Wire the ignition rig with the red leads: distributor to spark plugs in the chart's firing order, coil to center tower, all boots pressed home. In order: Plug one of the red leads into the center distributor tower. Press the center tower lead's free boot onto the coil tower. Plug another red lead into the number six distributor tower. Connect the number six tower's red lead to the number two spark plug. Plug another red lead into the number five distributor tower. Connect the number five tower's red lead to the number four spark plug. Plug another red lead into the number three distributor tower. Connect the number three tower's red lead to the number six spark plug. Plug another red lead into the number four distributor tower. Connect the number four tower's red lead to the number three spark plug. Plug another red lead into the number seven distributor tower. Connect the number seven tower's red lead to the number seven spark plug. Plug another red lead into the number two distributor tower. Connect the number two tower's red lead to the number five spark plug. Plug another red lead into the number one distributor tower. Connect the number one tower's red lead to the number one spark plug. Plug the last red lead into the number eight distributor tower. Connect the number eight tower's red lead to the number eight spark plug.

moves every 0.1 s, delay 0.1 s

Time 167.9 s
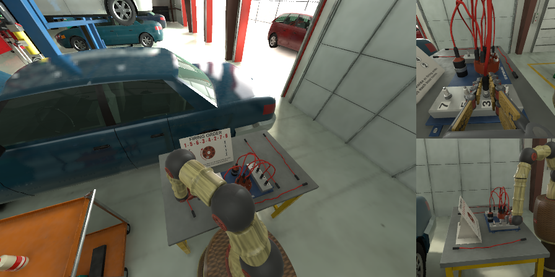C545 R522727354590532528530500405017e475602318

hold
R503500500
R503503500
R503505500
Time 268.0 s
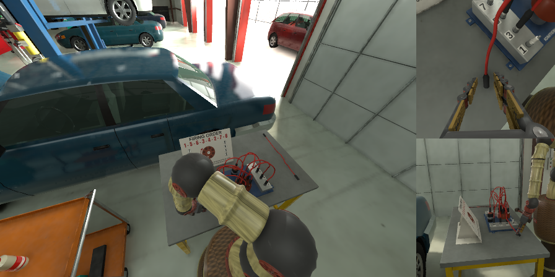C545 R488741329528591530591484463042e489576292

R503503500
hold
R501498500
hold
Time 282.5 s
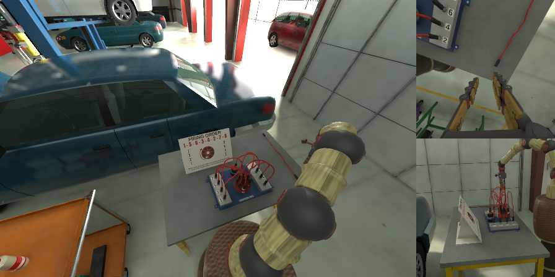C545 R662696375505599491577501563036e592575313

R524553510491529493500
R522547509492526494500
R518539507493522495500
R512526505495515496500
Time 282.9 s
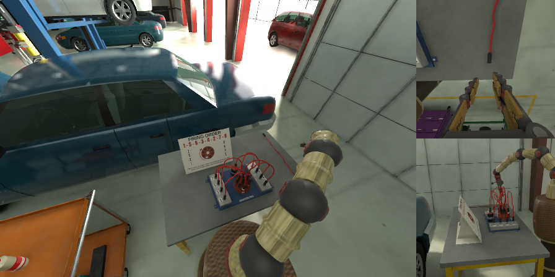C545 R672716379506597476596501528036e601599325

R506516502497509498500
R502505501
R500501499500502499500
hold
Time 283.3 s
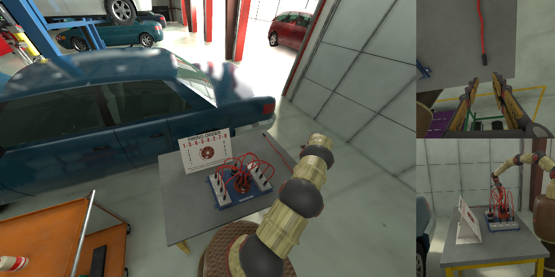C545 R674722380505596471599500517036e605612330

R499498499
hold
R499501500500499500500
R498507502500498500500
R497517506500497500500
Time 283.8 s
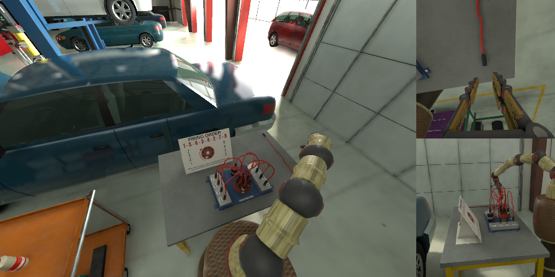C545 R675723380505596471599500517036e605612330

R496528510501496500500
R495534511500496500500
R496534509500496500500
R497529506
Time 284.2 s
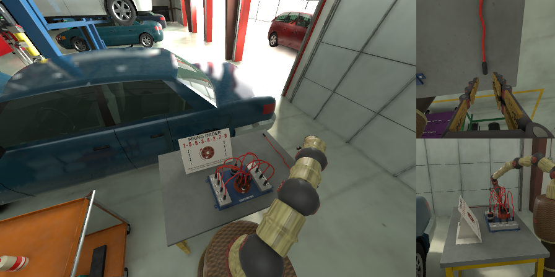C545 R674733384506596471598500521036e605621334

R498523501
R498516498
R499509498
R499505498
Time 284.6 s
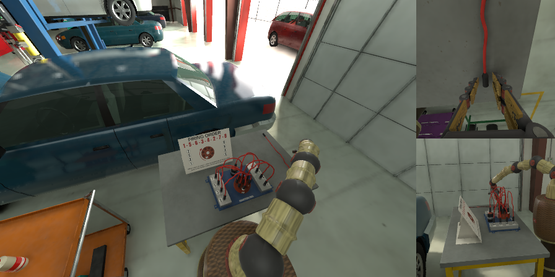C545 R673744386507595471597500523036e605630335

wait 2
R499498499
hold
R499498499500500500464e497519497
hold
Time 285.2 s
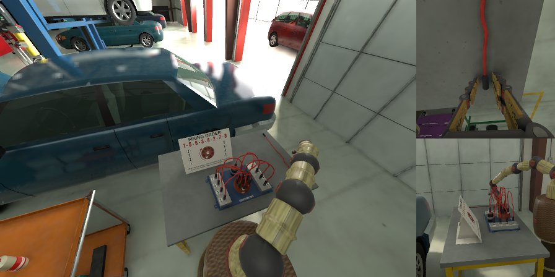C545 R673745386507596471597500523036e605631335

hold
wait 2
R499498498
Re497519497
Re497519497
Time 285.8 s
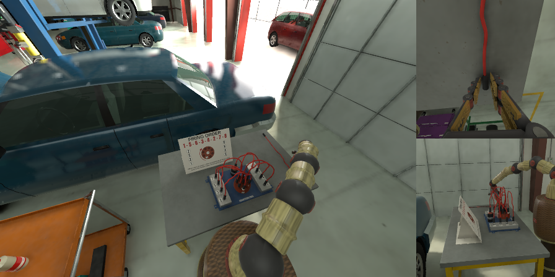C545 R673746386507596471597500523021e605631335

hold
hold
R499496498
R499486498e499500500
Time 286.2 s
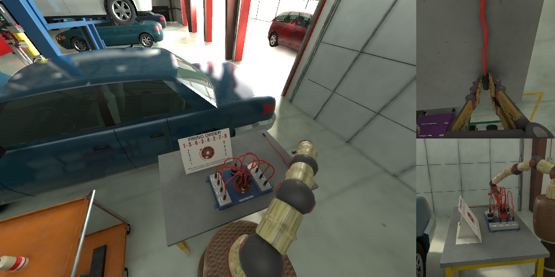C545 R673745386507596471597500523017e605633335

R499474499
R499466499
R498468498500500500500
R499479498
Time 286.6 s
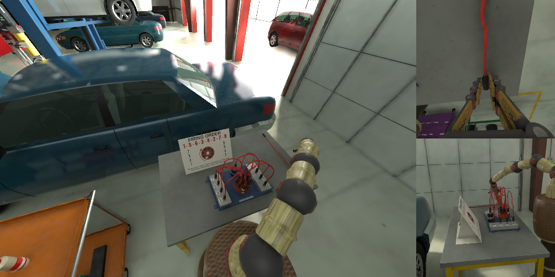C545 R673739386507596472597500523017e604628334

hold
R499499498
hold
hold
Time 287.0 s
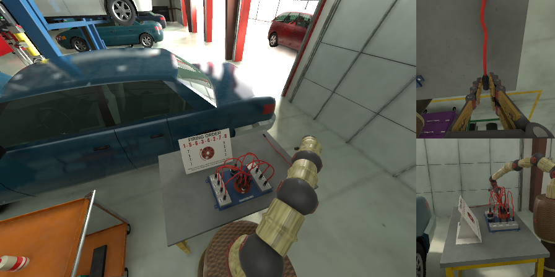C545 R673734386507596471597500523017e604625334

hold
hold
R497497497
R496497497
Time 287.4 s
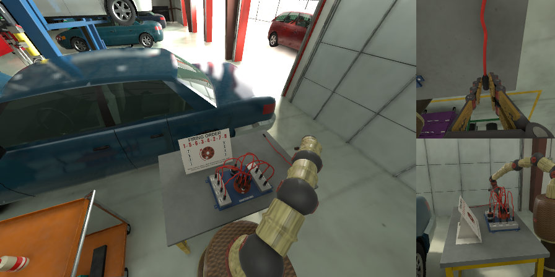C545 R673734386507596471597500523017e604625333

R497497497
hold
hold
hold
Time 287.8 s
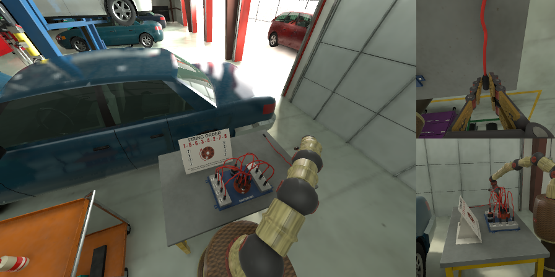C545 R672734386507596471597500523017e603624333

hold
hold
hold
R497496495502499500500
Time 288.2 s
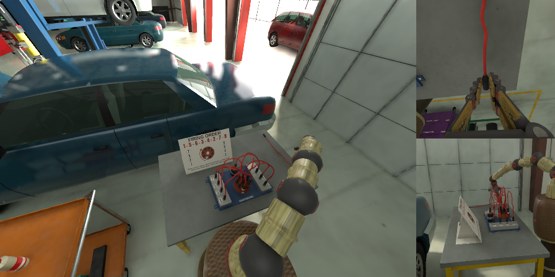C545 R672734386507596471597500523017e603624333

R495494491504499501500
R491489483508500502500
R488486476511500503500
R484483469515499504500
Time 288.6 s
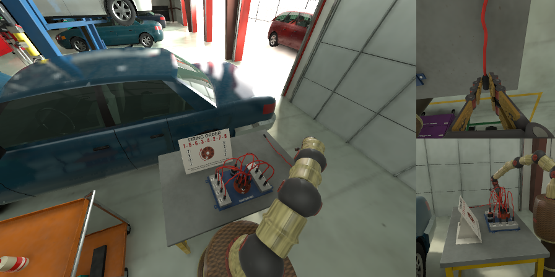C545 R670732382506597476597500524017e602616329

R482481465517498505500
R478479459520498507500
R475477454523498508500
R472478450524497509500
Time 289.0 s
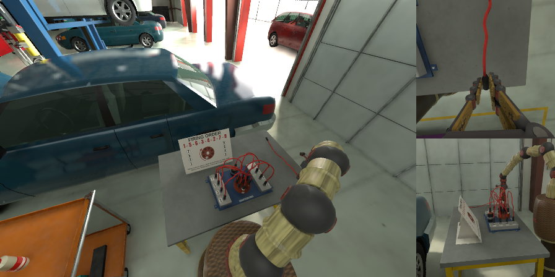C545 R664726370501600500596499526017e599595313

R470479450524495509500
R466484454524493510500
R463488460523492510500
R458492467522491510500
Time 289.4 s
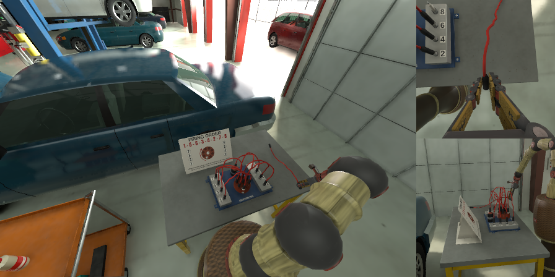C545 R652718352490594533595499532017e593581291

R454495472521490510500
R449499476520489510500
R447502479519488511500
R445503481518488511500
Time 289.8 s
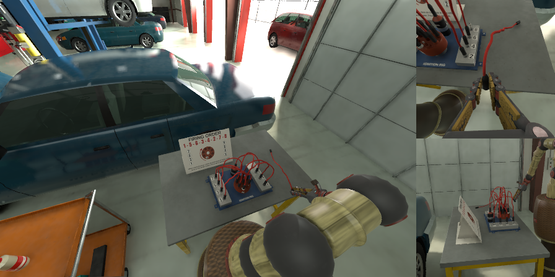C545 R634717341474579556590499543017e590581278

R445504481517487512500
R445504482517488512500
R445504482516488513500
R446502487515489513500
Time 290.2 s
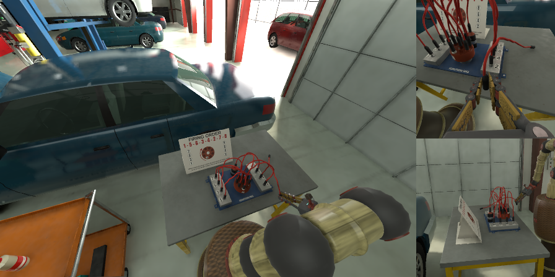C545 R613719334454560566582500557017e593588273

R449499495513490512500
R453494505511493510500
R457490513509495508500
R460484522507498505500
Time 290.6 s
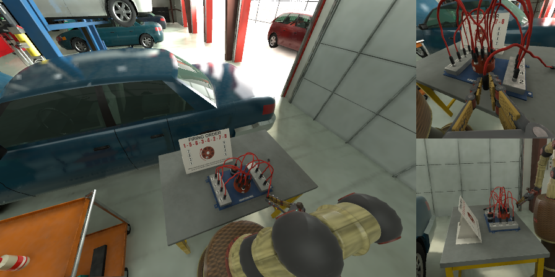C545 R592719332438539568574501567017e596596274

R464480530505501504500
R468479533503503502500
R472482532502504502500
R476486527
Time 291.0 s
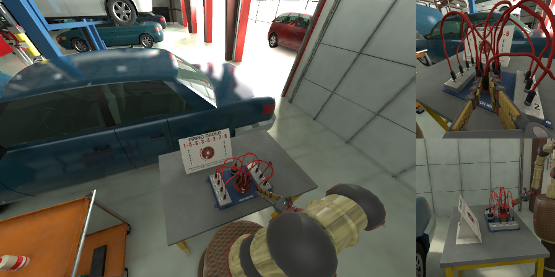C545 R578713343436531571574500567017e590593280

R481490521501503501500
R487495514
R491499509
R496500504
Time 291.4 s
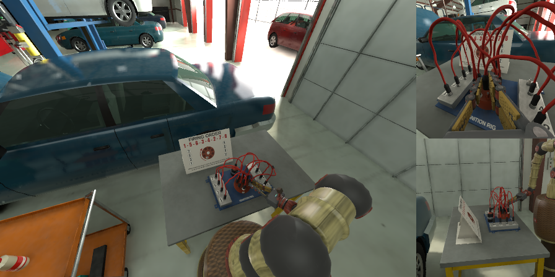C545 R570709352438529573577501564017e585590285

R499499501
hold
R499498499
hold
hold
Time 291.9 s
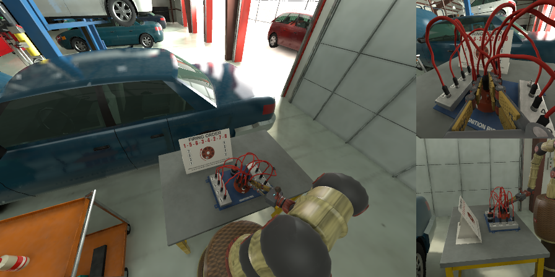C545 R569710354439529573577500564017e584590286

hold
R500499500
hold
R500499499
hold
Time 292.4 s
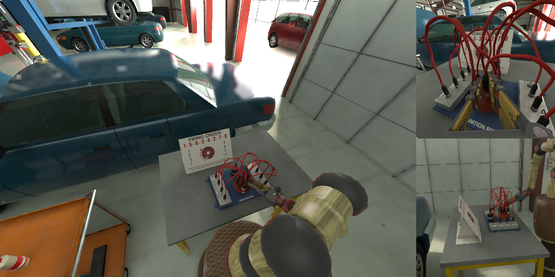C545 R569710354438529573577500564017e584590286

hold
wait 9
R501506500501500499500e508508506
R502513500e515512509
R501515500501500500500e515515510
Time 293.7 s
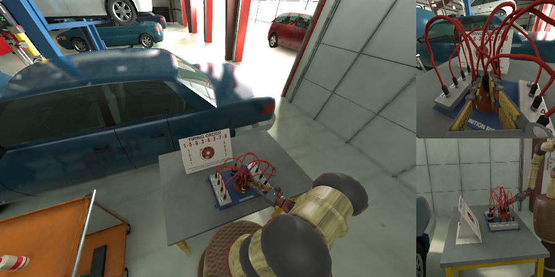C545 R570711354439529573577500564017e585591287

R501511499e510511507
R499508498e506509504
R499506498
R499506499
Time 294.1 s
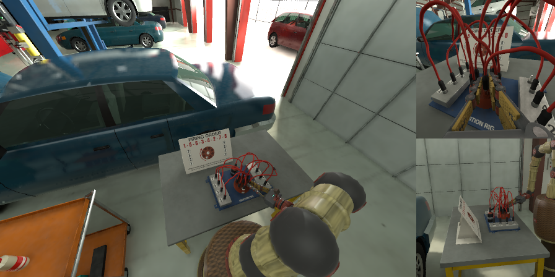C545 R570716354438528574577500564017e590596289

R499505499
R500503499
hold
hold
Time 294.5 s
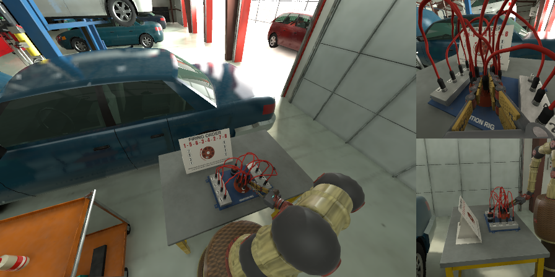C545 R570718355438528574577499564017e591597291

R498504500
R498507500e504505504
R498510500e507507505
R498512500e508507506
